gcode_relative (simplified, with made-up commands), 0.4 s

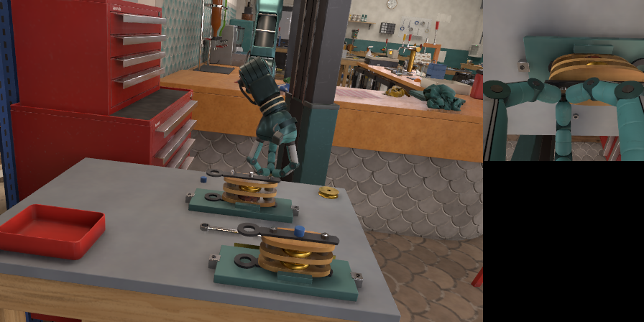R 202 477 945, 0 0 -100, 65 -76 0, 8, tips 0 -12 136, 10 6 136, -11 6 136. Base. Camera 544 1287 1277, -29 -90 -33, -96 28 10

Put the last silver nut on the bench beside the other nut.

G91 G1 X-7.3 Y-11.7 Z14.3 A0.0 B0.0 C3.1 S0.0
